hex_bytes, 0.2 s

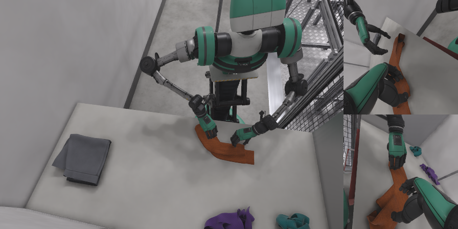R 137 1036 476, 1 100 0, 62 0 -78, 62, tips 15 8 124, 21 85 125, 4 85 125, -12 86 122, -28 88 109. L 313 1079 408, -5 94 -33, 98 -1 -19, 38, tips 14 -20 124, 21 -73 125, 4 -74 125, -13 -74 122, -27 -76 109. Base. Camera 1950, -7 87 49, 100 8 0

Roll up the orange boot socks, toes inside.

8008008008008008005A48008008008008008008008008008008008008008008007F77E582382B80E81199E800800800800800800800800800800800800800800800800800800
